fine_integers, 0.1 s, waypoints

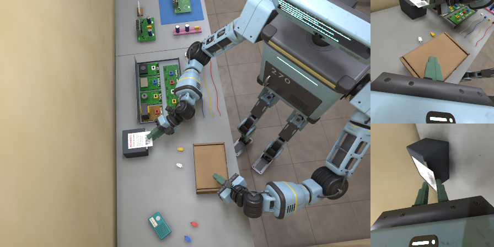R 611 -317 86, 85 -23 -47, -40 31 -86, 20. L 541 28 130, -2 -82 -57, -100 2 0, 0. Base. Camera 770 141 1222, -26 -32 -91, -72 69 -4
61080,-31650,8609,-11755,18865,-9703,2025,54065,2802,12978,16194,-16590,8492,0,0,0,0

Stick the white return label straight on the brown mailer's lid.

61703,-32020,9081,-11721,18864,-9749,1985,57011,4293,14270,16291,-16500,8599,0,-7,37,-7
